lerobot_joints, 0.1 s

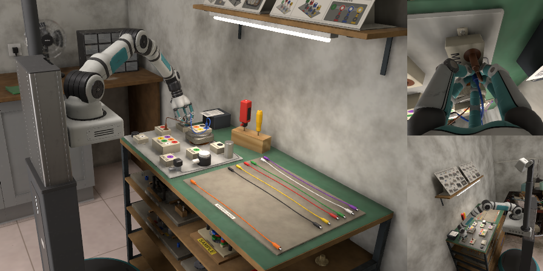R joints -33 63 67 -28 53 107, 664 288 53, 20 -32 -93, 52 -77 38, 4, tips 0 -13 142, 11 -1 145, 5 8 144, -5 7 144, -10 -3 145. Torso joints 750. Base. Camera -353 -1459 817, 50 78 -38, 85 -53 2
{"j1.pos": -33.5, "j2.pos": 63.5, "j3.pos": 67.2, "j4.pos": -27.9, "j5.pos": 53.0, "j6.pos": 107.5, "grip.pos": 3, "thumb_x.pos": 0.0, "thumb_y.pos": -13.1, "thumb_z.pos": 141.8, "index_x.pos": 10.8, "index_y.pos": -1.3, "index_z.pos": 145.2, "middle_x.pos": 4.8, "middle_y.pos": 7.6, "middle_z.pos": 144.0, "ring_x.pos": -5.3, "ring_y.pos": 6.5, "ring_z.pos": 144.1, "little_x.pos": -9.9, "little_y.pos": -2.6, "little_z.pos": 145.2, "t1.pos": 750.4, "forward.pos": 0.0, "left.pos": 0.0, "turn_left.pos": 0.0}

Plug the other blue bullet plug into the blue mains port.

{"j1.pos": -33.5, "j2.pos": 63.7, "j3.pos": 67.1, "j4.pos": -27.8, "j5.pos": 53.2, "j6.pos": 107.4, "grip.pos": 21, "thumb_x.pos": 0.0, "thumb_y.pos": 11.8, "thumb_z.pos": 122.7, "index_x.pos": -30.9, "index_y.pos": 10.4, "index_z.pos": 100.9, "middle_x.pos": -18.6, "middle_y.pos": -24.9, "middle_z.pos": 103.1, "ring_x.pos": 18.7, "ring_y.pos": -26.8, "ring_z.pos": 102.2, "little_x.pos": 31.0, "little_y.pos": 10.6, "little_z.pos": 100.7, "t1.pos": 749.3, "forward.pos": 0.2, "left.pos": 0.1, "turn_left.pos": 0.0}
